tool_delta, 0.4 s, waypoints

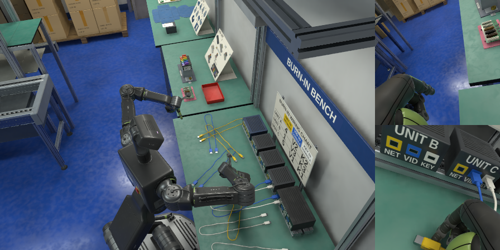R 211 1482 982, 3 98 19, 99 0 -14, 2, tips 15 35 124, 16 59 125, 6 44 73, -10 40 65, -21 40 59. L -180 1296 1428, 14 99 10, 56 1 -83, 72, tips 15 12 123, 15 -106 124, 6 -43 75, -10 -40 66, -21 -39 59. Base. Camera 1498, -6 70 71, 100 8 0

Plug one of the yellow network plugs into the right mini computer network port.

R500500500500500500498t501513495i502487495m500500496r500500496l501501496 L500500500499501500501t500500500i500500500m500500500r500500500l500500500 B500500500
